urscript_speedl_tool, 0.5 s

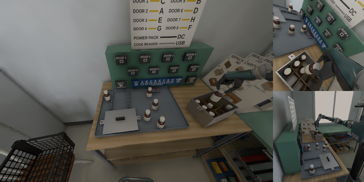R 487 352 381, -1 100 -1, -58 0 81, 11, tips 15 28 124, 15 64 125, 7 45 62, -10 42 56, -22 42 51. Base. Camera 579, 0 69 73, 100 0 0

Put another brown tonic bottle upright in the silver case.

speedl(in_tool([-0.060, -0.032, 0.000, 0.00, 0.00, 0.01]), a=5)
rq_move(255)
set_thumb([0.000, 0.000, 0.000])
set_index([0.000, 0.000, 0.000])
set_middle([0.000, 0.000, 0.000])
set_ring([0.000, 0.000, 0.000])
set_little([0.000, 0.000, 0.000])
set_base([0.000, 0.000, 0.000])
